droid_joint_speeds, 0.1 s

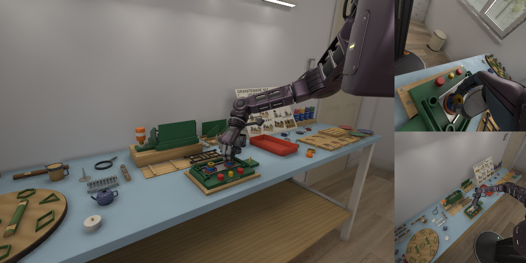R joints 20 59 -40 83 101 -63 -85, 394 -289 54, 0 0 -100, 13 99 0, 15, tips 11 25 104, 19 52 105, 6 54 105, -8 34 51, -17 33 47. Torso joints 753. Base. Camera 144 316 355, 52 -80 -29, -84 -55 -1

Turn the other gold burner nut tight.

[-0.38, 0.24, 0.07, 0.45, -0.28, 0.88, 1.17, 0.99, 0.000, 0.000, 0.000, 0.000, 0.000, 0.000, 0.000, 0.000, 0.000, 0.001, -0.001, -0.014, -0.003, 0.000, -0.009, 0.000, 0.000, 0.000, 0.00]
